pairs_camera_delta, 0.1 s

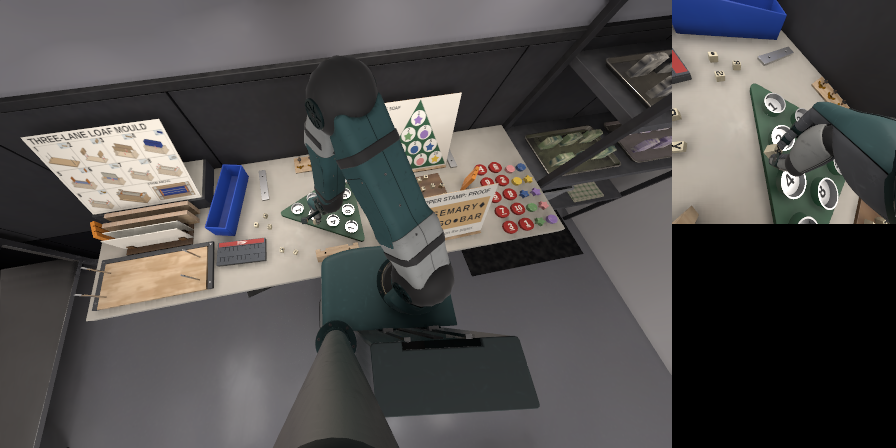R -75 -20 875, 1 62 79, -41 -72 56, 3, tips 15 34 124, 16 58 126, 6 45 63. Base. Head -3 68. Camera 893, 0 -37 -93

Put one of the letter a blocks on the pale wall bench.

position x=-32 y=+14 z=-3 rotation rx=+5.0 ry=-5.1 rz=-11.4 grip=-3 thumb thumb_x=+2 thumb_y=+11 thumb_z=-3 index index_x=+2 index_y=-11 index_z=-4 middle middle_x=+0 middle_y=+0 middle_z=+0 | base forward=+0 left=+0 turn_left=+0.0
